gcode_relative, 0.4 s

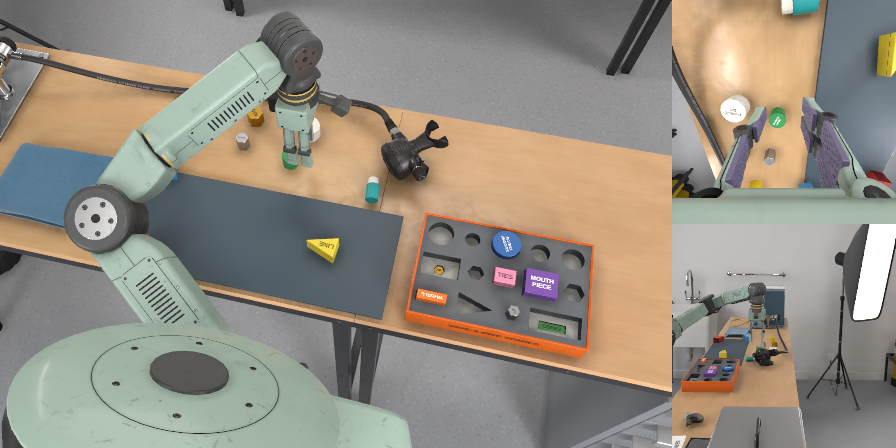R 693 68 87, -1 -1 -100, -100 1 1, 45. Camera 88 -147 1000, 45 12 -89, 22 -98 -2

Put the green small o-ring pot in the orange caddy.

G91 G1 X9.9 Y28.1 Z-20.2
